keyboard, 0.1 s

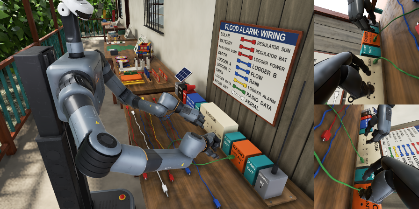R 253 586 690, 66 75 4, 17 -21 96, 12, tips 16 26 123, 25 66 125, 6 44 74, -13 41 66. L 218 580 899, 59 75 28, -65 24 72, 13, tips 17 -26 124, 25 -66 125, 6 -44 74, -13 -41 65. Base. Camera 1499, 0 45 89, 100 1 0

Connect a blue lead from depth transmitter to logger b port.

R> a12 f3 s2 e4 x1 middle 0 0 1 L> a12 f1 w19 q4
